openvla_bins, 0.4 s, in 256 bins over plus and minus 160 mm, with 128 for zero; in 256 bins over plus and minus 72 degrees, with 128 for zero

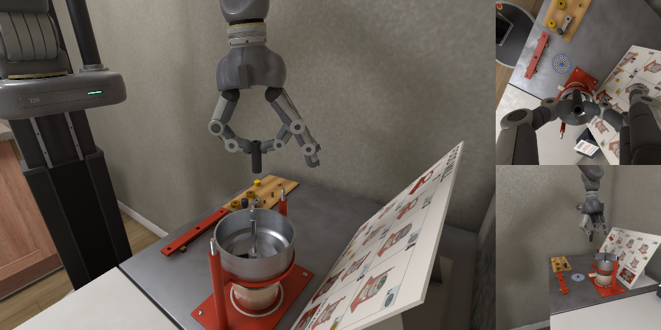R 17 -25 478, 9 91 40, 98 -1 -19, 12, tips 0 -20 157, 30 102 174, 0 15 159, -30 96 176. Base. Camera 426, -5 -91 -41

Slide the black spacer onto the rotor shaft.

121 148 73 128 129 128 0 128 128 128 128 128 128 128 128 128 128 128 128 128 128 128
